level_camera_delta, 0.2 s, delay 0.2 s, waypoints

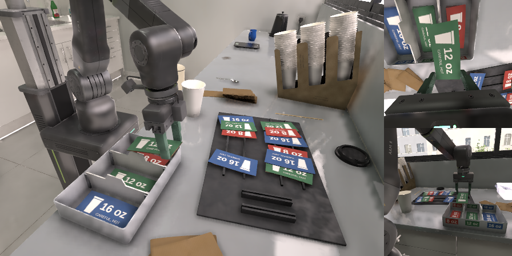R -37 327 419, 14 99 -4, 33 -1 94, 62. Base. Camera 448, 2 55 83, 100 -4 0

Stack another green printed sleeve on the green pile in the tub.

R456502478499502498498 B501501500
